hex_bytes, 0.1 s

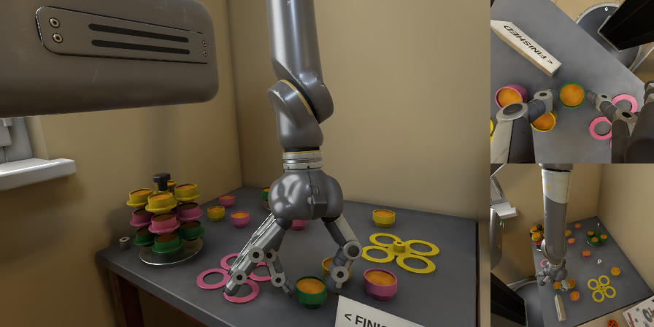R 80 285 407, -1 99 -17, -100 0 4, 43, tips 0 -35 175, 30 121 160, 0 32 178, -30 121 160. Camera 324, -2 22 98, 100 8 0

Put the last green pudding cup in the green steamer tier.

7FC8007E0800800800D1E8008008008007DE8188008008008007D981D
